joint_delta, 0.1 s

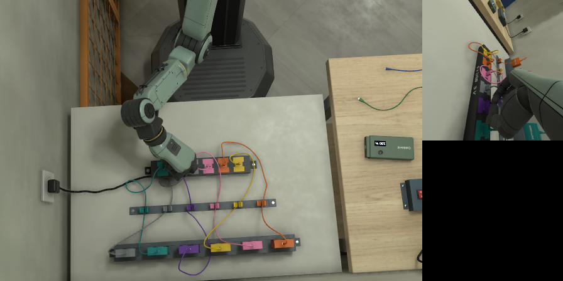R joints 30 16 111 40 -102 -83, 587 -146 895, 36 -17 -92, 47 88 2, 0, tips 21 48 127, 26 64 125, 8 54 76, -14 52 67. Torso joints 602. Base. Camera 780 -59 2269, -20 1 -98, 6 100 0

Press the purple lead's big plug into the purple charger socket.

R499498496497503498501t503514494i501493499m500500500r500499500 B500500500
